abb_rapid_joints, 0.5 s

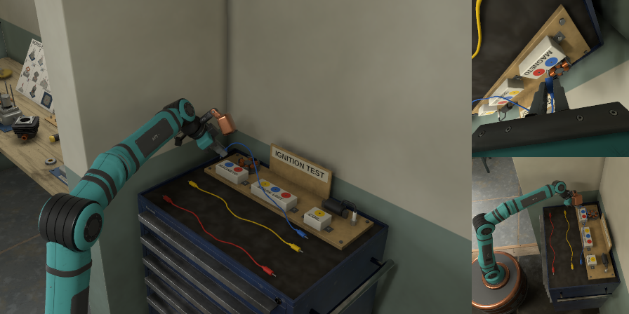R joints -22 12 79 -33 60 67, 866 210 118, 62 -26 -74, 54 83 16, 13. Camera -224 -867 991, 63 59 -50, 69 -73 1
MoveAbsJ [-21.8,11.9,79.1,-32.5,60.4,67.4], vmax, fine, tool0;
g_MoveTo 12.7;

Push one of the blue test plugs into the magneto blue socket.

MoveAbsJ [-22.5,11.2,84.1,-48.3,47.2,64.1], vmax, fine, tool0;
g_MoveTo 0.0;
